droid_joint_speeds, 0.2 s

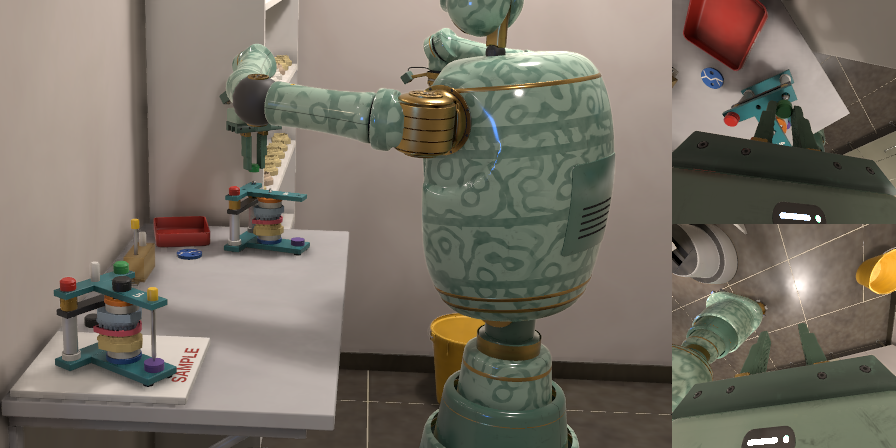R joints 98 72 -77 116 140 -126 60, 416 -351 1041, -1 1 -100, 49 -87 -2, 40. L joints 101 23 -86 74 130 -117 75, 571 129 1020, 0 0 -100, -28 -96 0, 22. Torso joints 308. Base. Camera -848 1653 1486, 59 -76 -28, -78 -62 3

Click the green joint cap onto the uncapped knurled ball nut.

[0.00, 0.00, 0.00, 0.00, 0.00, 0.00, -0.01, 0.64, 0.00, -0.08, 0.00, -0.10, 0.00, 0.00, -0.02, 1.00, 0.000, 0.000, 0.000, 0.00]
